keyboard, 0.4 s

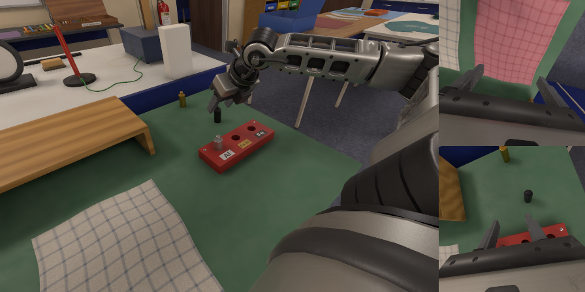R 1 288 510, -38 83 40, 79 7 61, 53. L -437 244 -37, 0 100 0, -72 0 -69, 110. Base. Head -44 41. Camera 404, 0 65 76, 100 0 0

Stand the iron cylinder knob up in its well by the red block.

R> r1 w38 k6 e12 l6 z3
